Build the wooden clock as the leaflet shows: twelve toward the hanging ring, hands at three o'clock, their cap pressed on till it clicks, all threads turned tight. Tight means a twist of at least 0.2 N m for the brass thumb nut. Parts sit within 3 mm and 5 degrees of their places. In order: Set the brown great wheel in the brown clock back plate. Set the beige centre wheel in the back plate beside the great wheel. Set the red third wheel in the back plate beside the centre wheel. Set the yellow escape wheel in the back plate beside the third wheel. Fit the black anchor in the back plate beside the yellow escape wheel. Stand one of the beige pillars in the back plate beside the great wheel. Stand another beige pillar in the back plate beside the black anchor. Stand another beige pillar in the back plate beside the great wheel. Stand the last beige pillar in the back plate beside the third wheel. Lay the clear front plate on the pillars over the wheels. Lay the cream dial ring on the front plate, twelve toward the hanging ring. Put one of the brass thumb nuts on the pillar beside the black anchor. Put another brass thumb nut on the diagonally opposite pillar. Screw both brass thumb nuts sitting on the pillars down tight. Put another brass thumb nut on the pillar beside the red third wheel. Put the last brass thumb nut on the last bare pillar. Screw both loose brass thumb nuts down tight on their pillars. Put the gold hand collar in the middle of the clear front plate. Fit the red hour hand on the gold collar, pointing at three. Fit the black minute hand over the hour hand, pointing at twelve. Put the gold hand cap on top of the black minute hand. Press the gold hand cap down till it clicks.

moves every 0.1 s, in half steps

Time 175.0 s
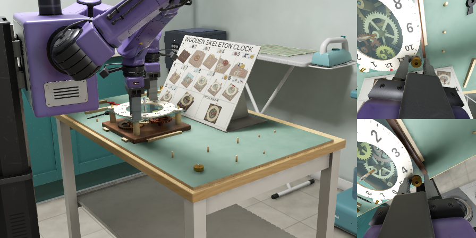C517 R460602590500600500531500405039e497502529 L470602646500600500469500595039e411526701

R500500500502336500500e538566480 L500500500500370500500
R500500500502336500500e535566481 L500500500500370500500
R500500500502336500500e532566480 L500500500500370500500
R500500500500336498500e529564485 L500498500500370500500
R502500500500336498500 L500498500500368500500
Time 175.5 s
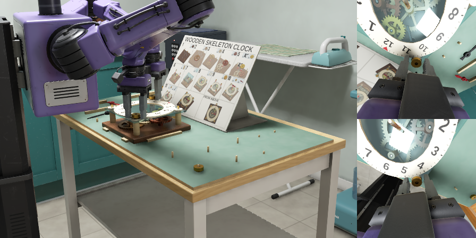C517 R461602590499600500596501472039e503514526 L470602646500600500412500547039e412520699

R500500500500336498500e522562488 L500500500500368500500e503472489
R500500500500336500500 L500500500500368500500
R500500500500336500500e518564487 L500500500498370500500
R500500500500336500500 L500498500500370500500
R500500500500336500500e512562491 L500500498500370500500e506466482
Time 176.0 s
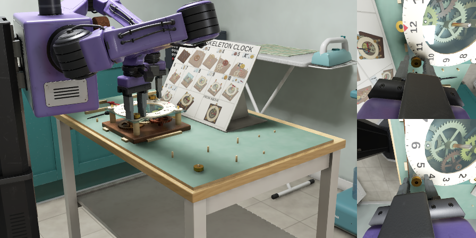C517 R461602590500600500570500571039e507526523 L470602646500600500407500464039e412514697

R500500500502336500500 L500500500500370500500
R500500500502336500500e508558490 L500500500500370500500
R500500500502344500500e506556490 L500500500500374500500
R500500500500378498500 L500500500500400500500
R500500500500418498461 L500500500500432500461
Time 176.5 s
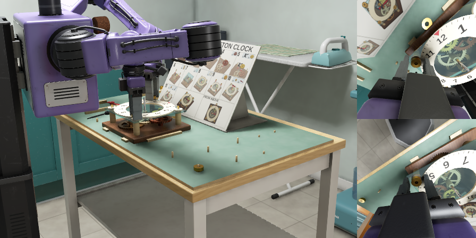C517 R461602590500600500465500594039e508536522 L471602646500600500472500404039e413507692

R500500500
R500500500500482500500 L500498500500484500500
hold
R500500500500506500494 L498498500500504500494
R500500500500546500500e500488500 L498498500500536500500
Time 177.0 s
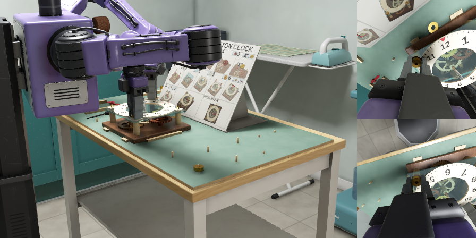C517 R461602590500600500449500586024e508537522 L471602646500600500487500401024e414505691

R500500500500590500500 L498498500500570500500
R500500500500628500500e497460505 L498498500500600500500e495534524
R500500500500648500500 L500498500500612500500
R500500500500656500500e494452508 L500500500500618500500
R500500500500658500500 L500500500500620500500e495538522
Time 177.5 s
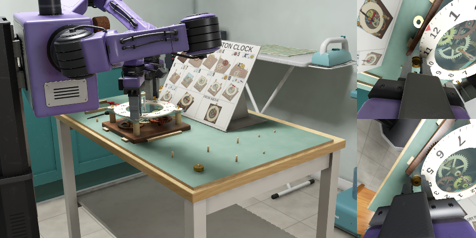C517 R461602590500600500510500600024e508530523 L470602646500600500442500419024e413510695

R500500500500658500500 L500500500500620500500
R500500502500658500500e488444509 L500500500500620500500
R500500502500658500500 L500500500500620500500
R500500502500660500500e482444513 L500500500500620502500e495534514
R500500502500660500500 L500500500500622502500
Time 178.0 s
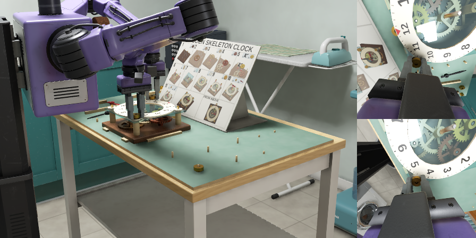C517 R461602590500600500594500533024e505520525 L470602646500600500400500492024e412517698

R500500502500656500500e479444513 L500500500500620502500
R500500502500642500500 L500500500500616500500
R500500502500626500500e480454511 L500500500500610500500
R500500502500606500500 L500500500500598500500
R500500502500590500500 L502500500500588500500
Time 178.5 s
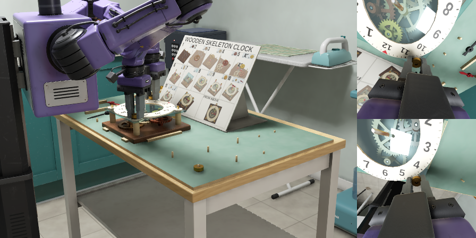C517 R460602590500600500584500446024e501510527 L470602646500600500421500562024e411522700

R500500502500576500500e485472508 L502500500500574500500e498520507
R502500501500562500500 L502500500500562500500
R502500501500542500500 L500500500500542500500
hold
R500500500
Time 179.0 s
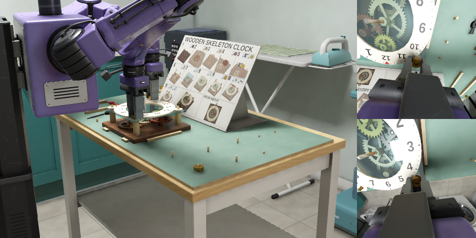C517 R461602590500600500558500419025e499506528 L470602646500600500449500586025e411524701

L500500500500506500504
hold
hold
hold
hold
R500500500500502500515 L500500500500502500515
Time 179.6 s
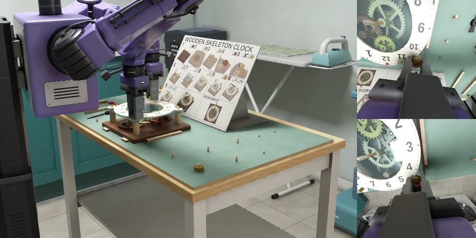C517 R461602590500600500557500418025e499505528 L470602646500600500450500587025e411525701

hold
hold
hold
R500492500 L500492500
R500478500 L500478500
R500454500 L500462500
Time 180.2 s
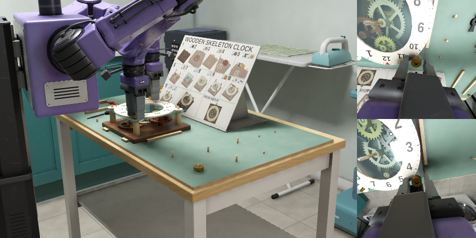C517 R461601591500600500557500418040e499505528 L470601646500600500451500587040e411524701

R500426498e485470465 L500446498
R510422489e487472448 L493448504500494500500
R526440473e496488431 L485460514500482500500
R545468458500498500503e501506419 L475478525500470502500
R558486449500496500500e503518413 L468490530500462502500
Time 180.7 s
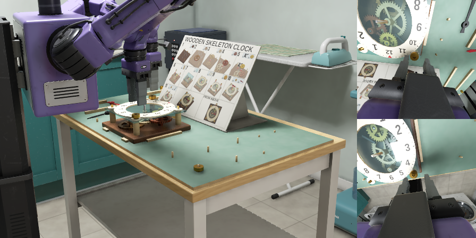C517 R463590589500600500557500418042e497501518 L469593647501600500447500585040e406521701

R570502440e505530402 L462494538499458502500
R585516426500496500500e502544388 L452496547498454500500
R594530413500496500500e496558375 L445496553500452500500
R600540402e486570366 L441496555500454500500
R597544392498496499500e475578362 L449500545500460502500
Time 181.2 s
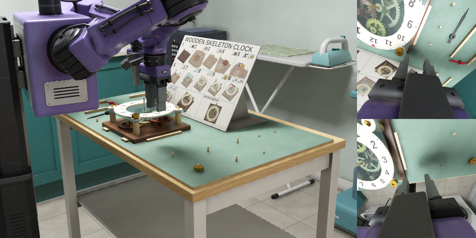C517 R479592574500600501559501419043e497510496 L460592656500600500423501564040e392524704

R591546385498496499500 L463504534500470502500
R584546379498496499503 L476506520500480502500
R574546373498496499500 L488506511
R566546366500496498500
R559546364500496498500
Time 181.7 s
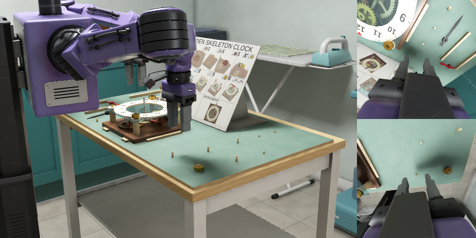C517 R494600554500600501561501421046e486526470 L455593661500600499415500553040e385527705

R552544366
R547542373498496499500
R536540394
R527540424
R516534455
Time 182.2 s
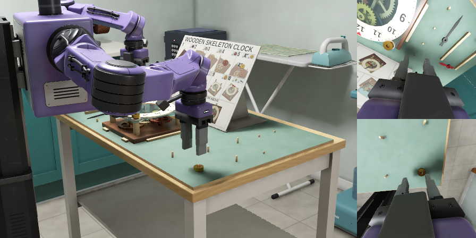C517 R504608529500600501563501422046e466547454 L455593661500600500415500553040e385527705

R509522477498498500500
hold
hold
hold
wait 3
R500508502
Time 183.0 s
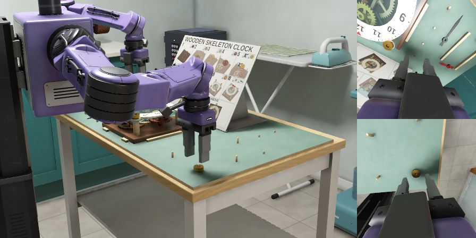C517 R505611527500600501563501423046e464549454 L455593661500600500415500553040e385527705

R503518503
R505532505498500500500
R508542506
R505544505
R505538503
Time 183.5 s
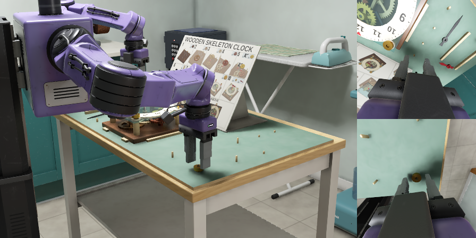C517 R506617527500600500563500423046e467546455 L455593661500600500415500553040e385527705

R500524502
hold
hold
hold
hold
R500500500500500500460
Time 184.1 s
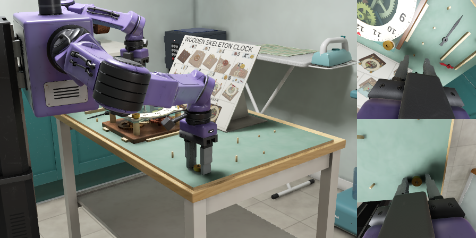C517 R506620528500600500563500423046e468545456 L455593661500600500415500553040e385527705

R500500500500500500460
R500500500500500500463
hold
R500494500
R500484500
R500468500
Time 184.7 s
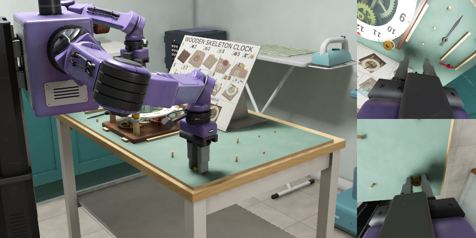C517 R506619528500600500563500423025e468545455 L455593661500600500415500553040e385527705

R500450500
R500442500
R500444500
R500458500
hold
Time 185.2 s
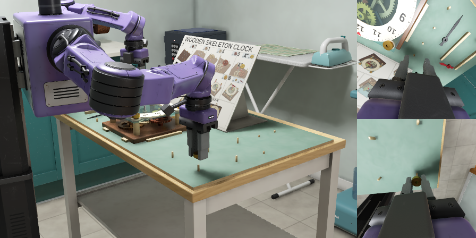C517 R506610528500600500563500423025e466547454 L455593661500600500415500553040e385527705

hold
hold
hold
B500500501
B498500509
B495500524
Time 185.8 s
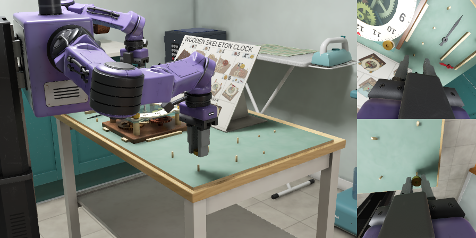C517 R506609528500600500564500423025e466547455 L455593661499600500415500552040e384527705

B491500542
R497498503 L494498501 B488499556
R497498503500500498500 B485499567
R499498502 B484499572
L498500500 B484499572
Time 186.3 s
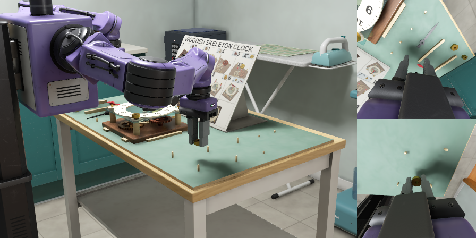C517 R507609548500600500578500437025e482547468 L430593668500600499406500534040e352527697

R500500500 B485499568
B487499559
B490500546
L502500500 B494500530
R501500498
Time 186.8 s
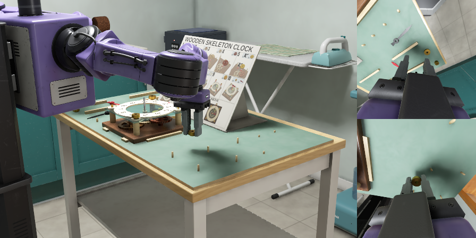C517 R503609566501600500588499453025e495546483 L405593670500600499401500516040e323528684

L506500499
R503500497
hold
hold
hold
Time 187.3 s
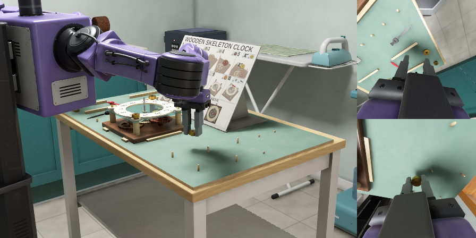C517 R504609566500600500588500453025e495547483 L406593670500600499401500516040e324527684

hold
hold
R499488502 L500492500500492500500
R497474511 L494488501500480500503
R492462533 L481496507500462500500
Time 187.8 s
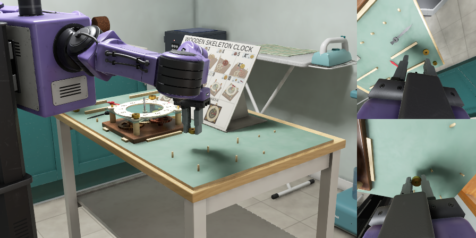C517 R504607567500600500588500453025e495547484 L405592670500600499401500511043e323527684

R486456561 L468516514500446500500
R481452589500498500500 L454546522500430500500
R476450613 L446570525500418500503
R473450624 L452584522500416500500
R470450631 L463586515500422500500
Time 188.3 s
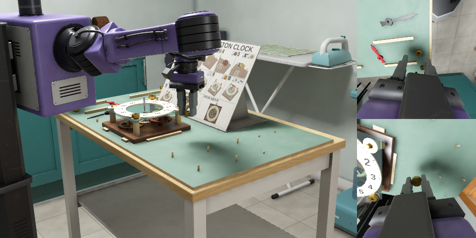C517 R500598585501600499589499454025e506528500 L397602674500600499407500464046e315534680

R468450631502498501500e525408646 L479574507502438500500
R468450631e514426641 L491558504502456500500
R471454624e505442629 L496536501
R474460611502498501500e497456614 L498518500500488500500
R479480583
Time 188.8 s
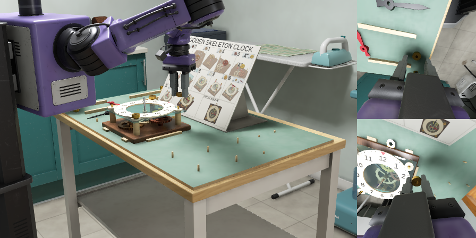C517 R495589608500600499589499455025e509513527 L395611674500600500418500443046e313537679

R487500555
R492510527
R498510511
hold
hold
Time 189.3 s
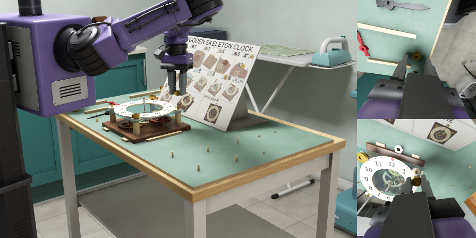C517 R493590613500600500589500455025e508512534 L395611674500600500418500442046e313537679

hold
hold
hold
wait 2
R500510500
R500520500
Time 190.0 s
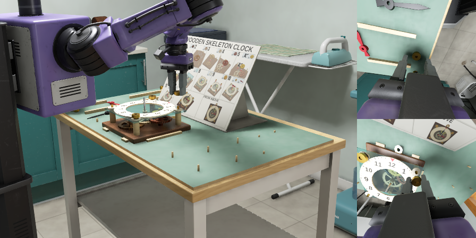C517 R493591613500600500589500455025e509512534 L395611674500600500418500443046e313537679

R500530500
R500534500
R500536500
R500534500
R498530500
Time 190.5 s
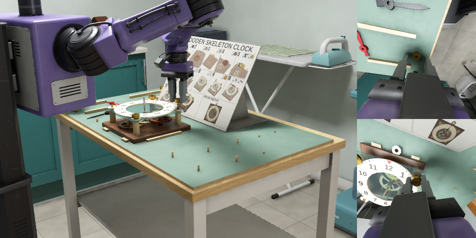C517 R493597613500600500589500455025e509514535 L395611674500600500418500443046e313537679

R500522500e505514505
R500520500e505514503
R500516498
hold
R500506500 L500500500
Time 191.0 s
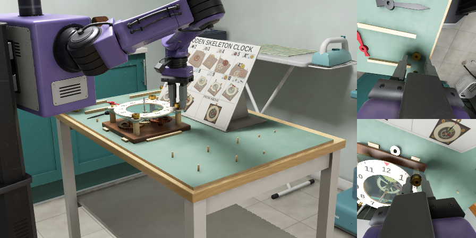C517 R493600613500600500589500455025e510516536 L395611674500600500418500443046e313537679

R500502500
hold
hold
L500508500
L500518500
L500534500500500502500
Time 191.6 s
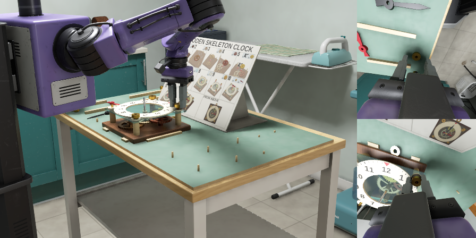C517 R493601613500600500589500455025e510516536 L395612674500600500418500443046e313537679

L500544500
L500546500
L500538500
L500524500
L500512500
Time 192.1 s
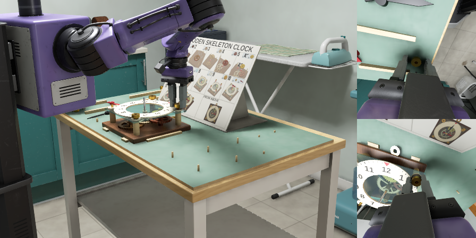C517 R493601613500600500589500455025e510516536 L395619674499600500418499442046e316537681

hold
hold
hold
L500500500500500500460
L500500500500500500460
L500500500500500500463
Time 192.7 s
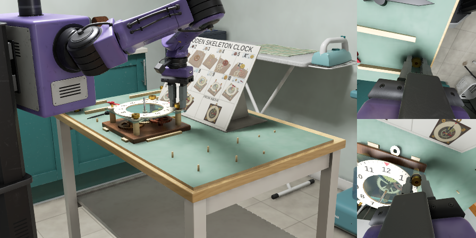C517 R493601613500600500589500455025e510516536 L395620674499600500418500443026e317537681

hold
L500492500
L500478500
L501454498
L507424494
L521404476
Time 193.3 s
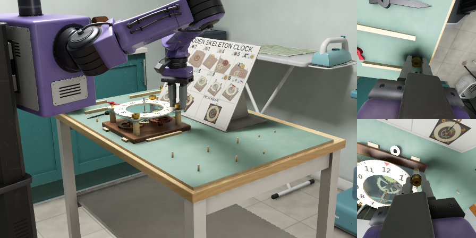C517 R493601613500600500589500455025e510516536 L395615674500600500418500442026e315537680

L541396455
L559406430e569430529
L577426409e606416536
L587446394
L594462387
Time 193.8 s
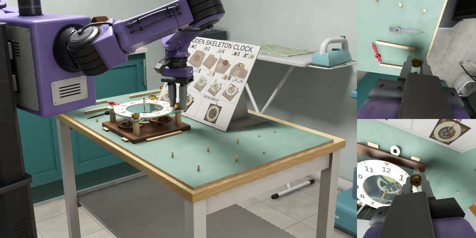C517 R493601613500600500589500455025e510516536 L406598662499600501418500442026e328524685

L595468384
L597470384e663422493
L597470384e660436480
L599470381e655446470
L595470384e646454458
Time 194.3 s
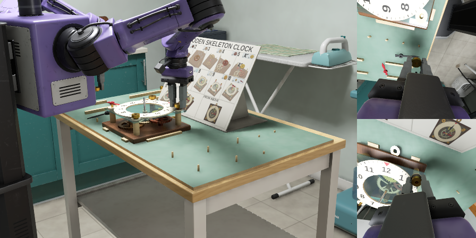C517 R493601613500600500589500455025e510516536 L424592640499600501418500442026e359509684

L591472391e632462451
L575482410e608474453
L554500435
L534512461
hold
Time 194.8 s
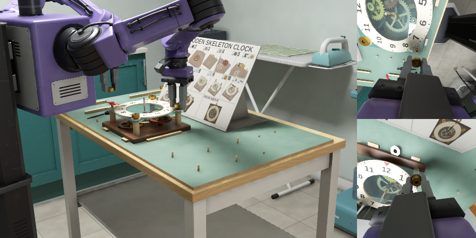C517 R493601613500600500589500455025e510516536 L437589624499600501418499443026e379504676

hold
hold
L500502500
hold
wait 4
L500510500
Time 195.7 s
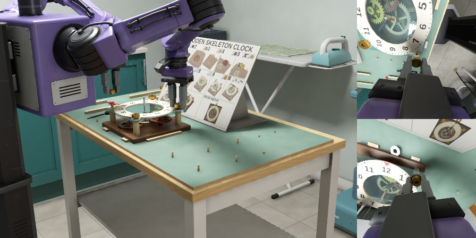C517 R493601613500600500589500455025e510516536 L438590623499600500418500443026e380504676

L500520500
L500530498
L500534498500500498500
L500534498
L500534498
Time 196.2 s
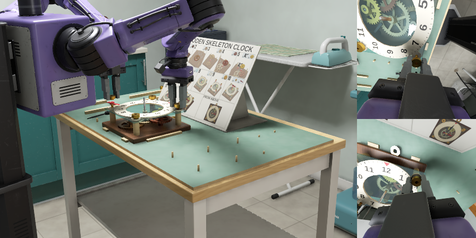C517 R493601613500600500589500455025e510516536 L438596623500600500418500442026e382506676

L500530500e512518505
L500524500e509516504
L500520500e507514504
L500516500
hold
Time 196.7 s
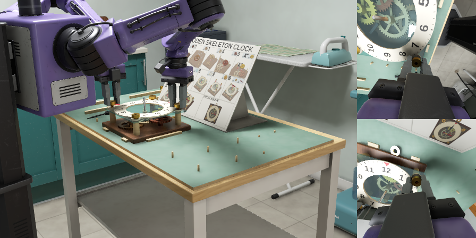C517 R493601613500600500589500455025e510516536 L438600623500600500418500443026e384509677

L500506500
hold
hold
R500500500500516500500 L500500500500548500500
R500500500500532500500 L500500500500598500500e497540521
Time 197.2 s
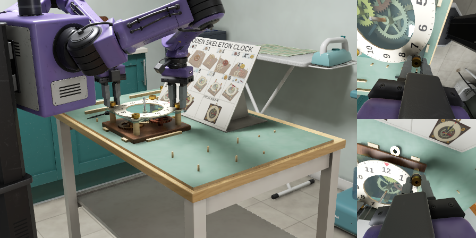C517 R493601613500600500588500452025e510516536 L438601623500600500413500450026e384509677

R500500500500548500500 L500500500500642500500
R500500500500554500500e495488505 L500500500500660500500e495566530
R500500500500556500500 L500500500500666500500
R500500500500556500500 L500500500500668500500e494568526
R500500500500556500500 L500500500500668500500
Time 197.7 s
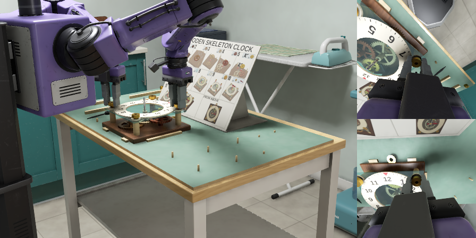C517 R493601613500600500566500425025e509513537 L438601623500600500413500549026e383520682

R500500500500558500500 L500500500500668500500e495566520
R500500500500558500500 L500500500500668500500
R500500500500554500500e493486506 L500500500500660500500e495562514
R500500500500540500500 L502500500500620500500
hold
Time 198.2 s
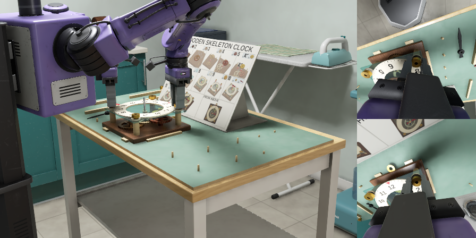C517 R493601613500600500537500407025e508510538 L438601623500600500494500600026e383532685

hold
L502500500500510498500
hold
hold
hold
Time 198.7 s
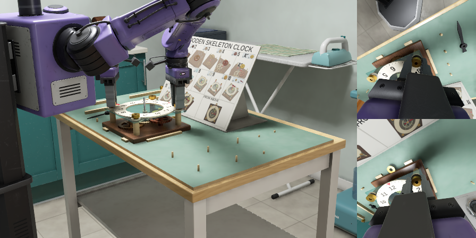C517 R493601613500600500535500406025e507510538 L438601623500600500502500600026e382533685

R500500500500500500513 L502500500500500500513
hold
hold
hold
R500500500500492500500 L498500500500490500500
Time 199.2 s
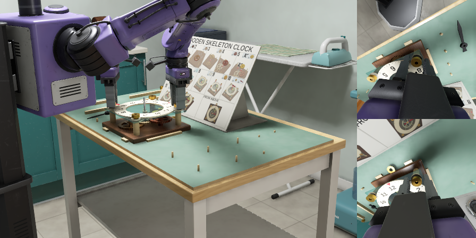C517 R493601613500600500535500406038e507510538 L438601623500600500502500600039e383533685

R500500500500452500500 L498500500500452500500
R500500500500406500500e514530490 L500500500500406500500e502466493
R500500500500368500500 L500500500500368500500
R500500500500348500500e519548485 L500500500500348500500e505448486
R502500500500342500500 L500500500500340500500
